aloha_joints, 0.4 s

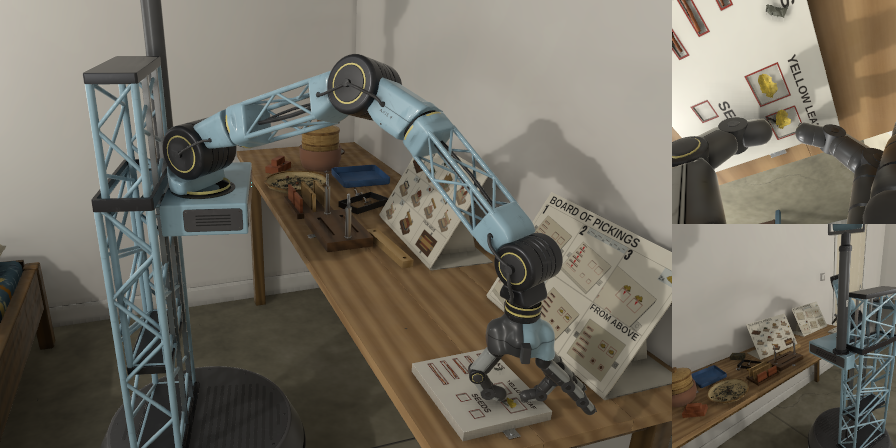R joints 36 63 -19 65 23 55 -46, 663 -615 814, 3 0 -100, 98 -21 3, 23, tips 0 -24 158, 30 123 159, 0 22 160, -30 124 157. Torso joints 490. Base. Camera 249 -1472 1520, 9 92 -38, 100 -10 1
[0.631, 1.101, -0.337, 1.131, 0.397, 0.953, -0.805, 0.15, 0.000, -0.024, 0.158, 0.030, 0.123, 0.159, 0.000, 0.022, 0.160, -0.030, 0.124, 0.157, 0.490, 0.000, 0.000, 0.000]

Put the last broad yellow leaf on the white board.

[0.625, 1.100, -0.341, 1.133, 0.395, 0.952, -0.791, 0.15, 0.000, -0.024, 0.158, 0.030, 0.125, 0.156, 0.000, 0.022, 0.160, -0.030, 0.124, 0.157, 0.490, 0.000, 0.000, 0.000]
